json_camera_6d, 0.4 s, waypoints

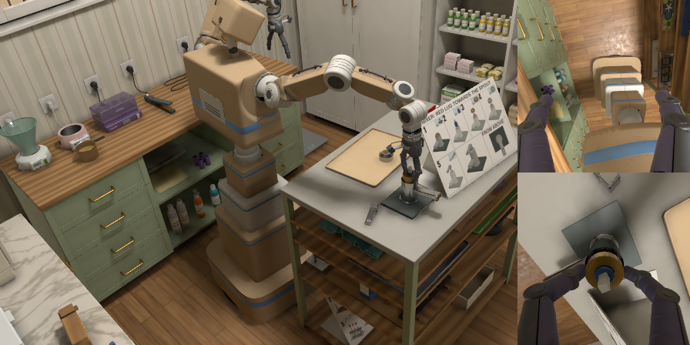R 513 4 1694, 14 80 58, -23 -54 81, 41, tips 0 -28 146, 0 30 146. L 89 -549 2262, 14 80 58, 56 42 -71, 126, tips 0 75 146, 0 -74 147. Base. Camera 2035, -14 -80 -58
{"right": {"position": [0.513, 0.004, 1.694], "rotation": [-0.963, 0.245, -0.114, -0.234, -0.543, 0.806], "gripper": 0.041, "thumb": [0.000, -0.028, 0.146], "index": [0.000, 0.030, 0.146]}, "left": {"position": [0.089, -0.549, 2.262], "rotation": [0.814, -0.424, 0.397, 0.565, 0.419, -0.711], "gripper": 0.126, "thumb": [0.000, 0.075, 0.146], "index": [0.000, -0.074, 0.147]}, "base": [0.000, 0.000, 0.000]}

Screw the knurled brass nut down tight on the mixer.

{"right": {"position": [0.513, 0.004, 1.694], "rotation": [-0.748, -0.295, 0.595, 0.649, -0.511, 0.563], "gripper": 0.026, "thumb": [0.000, -0.012, 0.141], "index": [0.000, 0.005, 0.138]}, "left": {"position": [0.089, -0.549, 2.262], "rotation": [0.814, -0.425, 0.397, 0.565, 0.419, -0.711], "gripper": 0.126, "thumb": [0.000, 0.075, 0.146], "index": [0.000, -0.074, 0.147]}, "base": [0.000, 0.000, 0.000]}
